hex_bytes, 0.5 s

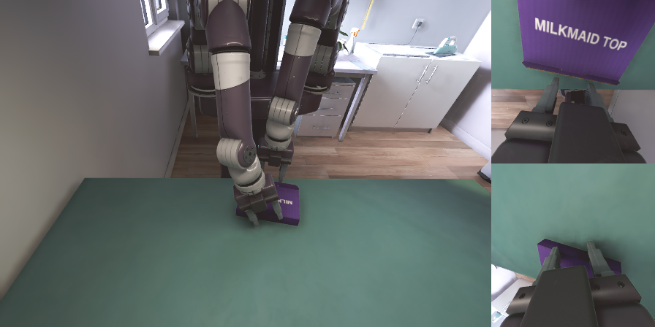R 87 487 367, 39 92 -1, -91 39 -13, 54. L 108 477 515, 0 100 3, -99 0 12, 54. Base. Camera 516, 4 64 76, 100 -6 0

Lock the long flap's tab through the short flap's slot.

97A8574F26E87758700006BF7425C1807721803013800800800
